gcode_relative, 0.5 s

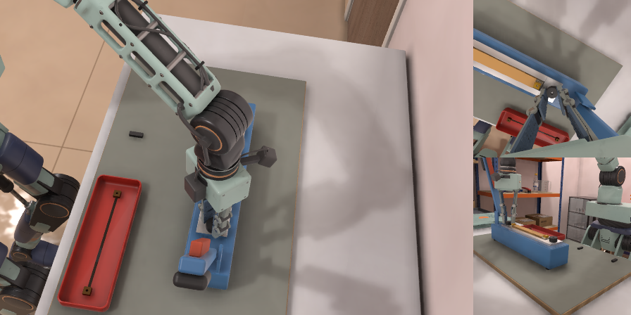R 593 -130 125, 0 0 -100, 67 -74 0, 23. Base. Camera 635 -595 988, -2 58 -82, 99 14 7

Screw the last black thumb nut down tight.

G91 G1 X0.0 Y0.0 Z0.0 A0.0 B-0.1 C-0.7 S38.1
